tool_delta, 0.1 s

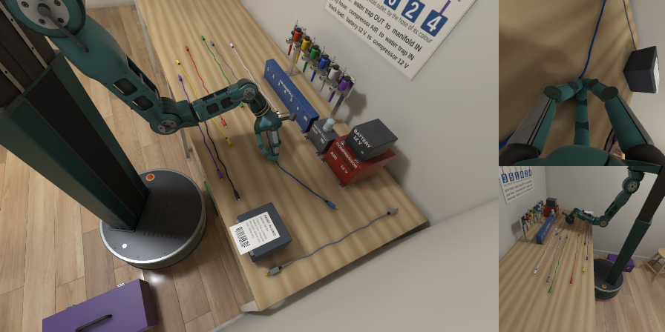R 146 651 470, 28 64 -71, -70 -38 -61, 0, tips 0 -7 155, 7 4 156, -7 4 156. Base. Camera 1432, 8 84 54, 100 -9 0

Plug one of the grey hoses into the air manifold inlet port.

R500499501500500500503t500515491i480488487m519489488 B500500500
